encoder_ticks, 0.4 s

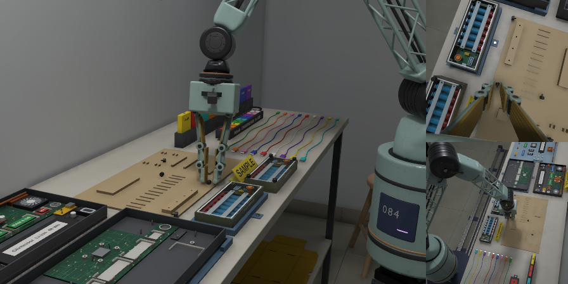R joints 30 30 122 21 25 -86, 618 -272 852, 13 10 -99, 61 -80 0, 20. Torso joints 15. Base. Camera 1403 696 1299, -61 -74 -28, -78 63 2
2384,2392,3439,2292,2335,1068,20,15,0,0,2048

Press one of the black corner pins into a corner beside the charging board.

2374,2394,3416,2228,2374,1129,19,15,0,0,2048
